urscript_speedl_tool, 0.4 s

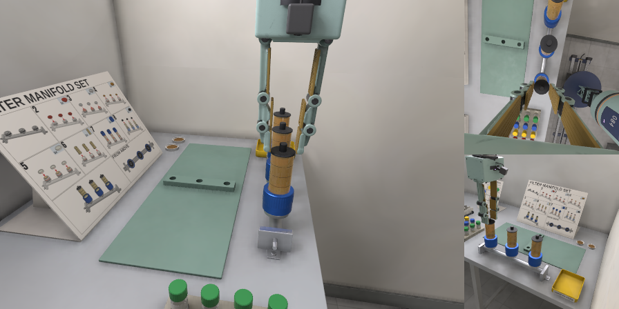R 96 175 446, 0 100 0, 99 0 -14, 44. Camera 389, 1 43 90, 100 -2 0

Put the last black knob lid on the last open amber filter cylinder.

speedl(in_tool([0.000, 0.000, -0.013, 0.00, 0.00, 0.00]), a=5)
rq_move(190)
